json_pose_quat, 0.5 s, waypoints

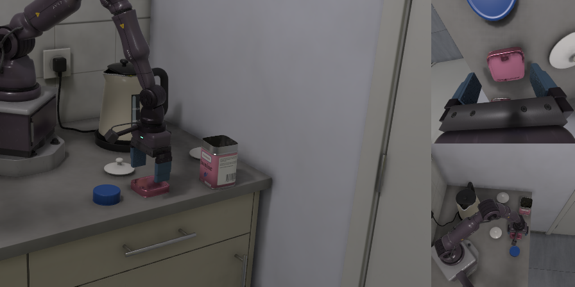R 375 -101 59, 0 0 -100, -71 71 0, 94. Camera 696 -1670 744, -10 93 -36, 99 13 7
{"arm": {"position": [0.375, -0.101, 0.059], "rotation": [0.001, -0.383, 0.924, -0.001], "gripper": 0.094}}

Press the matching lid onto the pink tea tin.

{"arm": {"position": [0.377, -0.093, 0.013], "rotation": [0.000, -0.382, 0.924, -0.001]}}
